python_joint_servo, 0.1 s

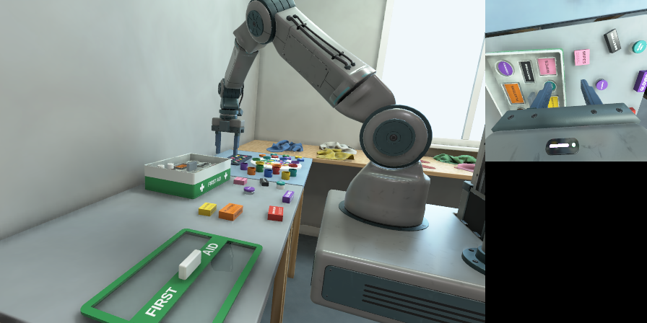R joints 10 46 -37 85 31 59 34, 546 -318 924, 0 0 -100, -100 -2 0, 58. Torso joints 506. Base. Camera 155 600 1097, 33 -92 -20, -94 -35 6
arm.servo_j([0.170, 0.800, -0.649, 1.491, 0.533, 1.030, 0.602])
arm.gripper.move(0.058)
torso.move(0.506)
base.move(0.000, 0.000, 0.000)

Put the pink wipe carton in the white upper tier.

arm.servo_j([0.243, 0.786, -0.631, 1.570, 0.536, 0.963, 0.481])
